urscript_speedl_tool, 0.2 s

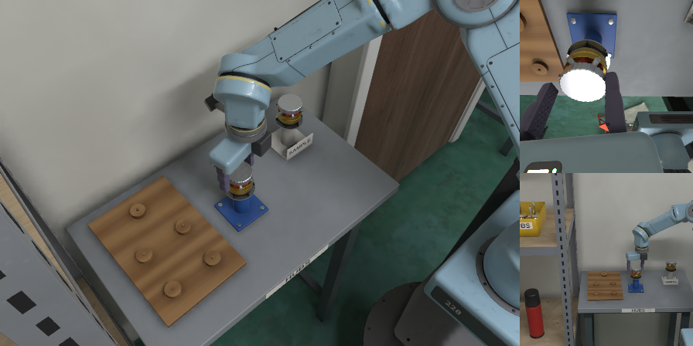R -23 675 525, 0 100 0, 59 0 81, 60. Camera 805, 0 80 59, 100 0 0

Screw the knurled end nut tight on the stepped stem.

speedl(in_tool([0.004, -0.001, 0.000, 0.00, 0.00, -0.04]), a=5)
rq_move(185)
